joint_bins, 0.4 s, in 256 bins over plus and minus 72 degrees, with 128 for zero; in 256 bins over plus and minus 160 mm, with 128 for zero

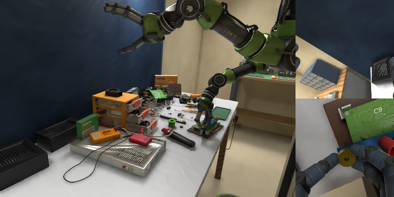R joints -38 -7 75 29 -34 135, 342 24 60, 0 0 -100, -45 -90 0, 14, tips 0 -16 145, 12 17 145, -12 15 146. L joints 35 -6 124 32 -75 7, 561 444 495, 93 35 -9, 12 -54 -83, 126, tips 0 75 145, 12 -74 147, -12 -74 147. Torso joints 833. Base. Camera 170 945 475, 45 -84 -30, -87 -49 3

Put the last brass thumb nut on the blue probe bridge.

128 128 129 128 128 128 44 128 115 132 128 139 131 128 139 131 128 128 128 128 128 128 255 128 128 128 128 128 128 128 128 128 128 128 128 128
